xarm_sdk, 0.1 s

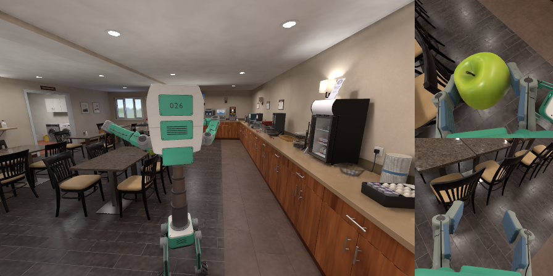R 515 -39 1236, 75 41 -52, 47 -88 -2, 60. L 463 265 1045, 56 -54 -62, -68 -73 2, 64. Base. Camera -1422 54 1556, 95 -23 -19, -23 -97 0
right.set_servo_cartesian([515.2, -39.1, 1236.0, -177.8, -58.7, 26.3])
right.set_gripper_position(442)
left.set_servo_cartesian([462.9, 265.3, 1045.0, 178.2, -51.3, -41.6])
left.set_gripper_position(472)
base.move(0.0, 0.0, 0.0)

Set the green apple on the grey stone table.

right.set_servo_cartesian([515.3, -37.5, 1236.0, -177.8, -58.6, 26.3])
left.set_servo_cartesian([463.0, 266.7, 1044.8, 178.2, -51.3, -41.6])
left.set_gripper_position(402)
base.move(20.3, 57.5, -0.9)
